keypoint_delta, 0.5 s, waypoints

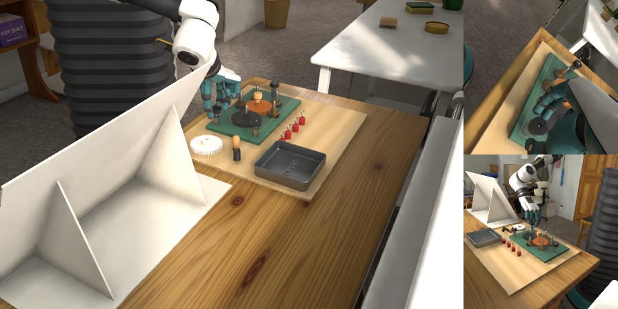R -34 488 927, 0 100 0, 50 0 87, 34, tips 15 22 124, 23 71 125, 6 71 125, -10 40 66, -21 39 60. Base. Camera 550, 0 56 83, 100 -1 0

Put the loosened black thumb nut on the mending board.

R500498498506500509496500493t500505500i500495500m500495500r500500500l500500500 B500500500
